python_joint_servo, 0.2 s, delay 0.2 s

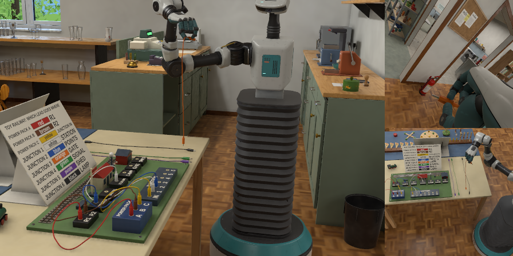R joints 70 56 102 104 -100 -8, 460 -328 1270, 24 33 -91, 56 72 40, 0, tips 18 35 106, 19 56 108, 7 45 62, -10 44 55, -22 42 50. Torso joints 294. Base. Camera 2337 32 1416, -95 -18 -26, -19 98 2
arm.servo_j([1.221, 0.984, 1.774, 1.818, -1.754, -0.131])
arm.gripper.move(0.000)
arm.move_thumb(0.018, 0.035, 0.106)
arm.move_index(0.019, 0.056, 0.108)
arm.move_middle(0.007, 0.045, 0.062)
arm.move_ring(-0.010, 0.044, 0.055)
arm.move_little(-0.022, 0.042, 0.050)
torso.move(0.294)
base.move(0.000, 0.000, 0.000)

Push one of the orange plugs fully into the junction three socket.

arm.servo_j([1.219, 0.994, 1.780, 1.827, -1.747, -0.129])
arm.move_thumb(0.019, 0.042, 0.103)
arm.move_index(0.020, 0.049, 0.104)
arm.move_little(-0.022, 0.042, 0.051)
base.move(0.075, 0.001, 0.003)
